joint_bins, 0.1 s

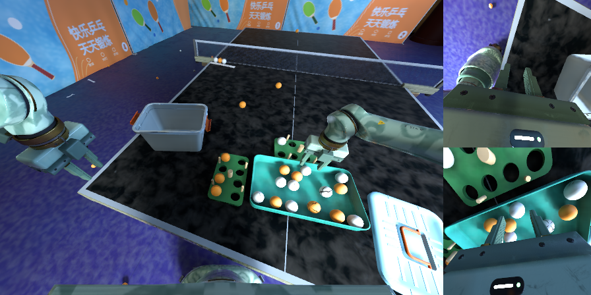R joints 85 62 -90 103 -128 94 35, 482 -337 831, 1 0 -100, -36 -93 0, 51. L joints 94 80 -79 129 131 -116 -16, 379 348 959, 0 0 -100, 97 -22 0, 30. Torso joints 269. Base. Head 0 50. Camera 172 0 1299, 64 0 -77, 0 -100 0

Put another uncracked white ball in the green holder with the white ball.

124 127 128 126 127 123 130 119 128 128 128 128 128 128 128 69 128 128 128 128 128 128
